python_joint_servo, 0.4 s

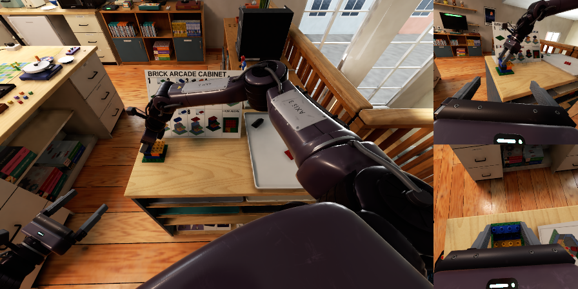R joints 89 21 -108 69 -39 10 -96, 649 -3 73, 28 47 -84, 86 -51 0, 62. L joints 66 86 -113 117 21 23 -118, 461 200 129, 60 -78 -19, -79 -61 0, 110. Torso joints 767. Base. Head -31 51. Camera 119 -36 612, 54 -32 -78, -51 -86 0
right.servo_j([1.553, 0.367, -1.889, 1.205, -0.683, 0.176, -1.669])
right.gripper.move(0.062)
left.servo_j([1.149, 1.509, -1.968, 2.046, 0.365, 0.393, -2.064])
left.gripper.move(0.110)
torso.move(0.767)
base.move(0.000, 0.000, 0.000)
head.move(-0.534, 0.892)

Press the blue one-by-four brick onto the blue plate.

right.servo_j([1.554, 0.372, -1.888, 1.216, -0.685, 0.169, -1.667])
right.gripper.move(0.073)
left.servo_j([1.149, 1.514, -1.968, 2.051, 0.365, 0.394, -2.068])
head.move(-0.532, 0.892)
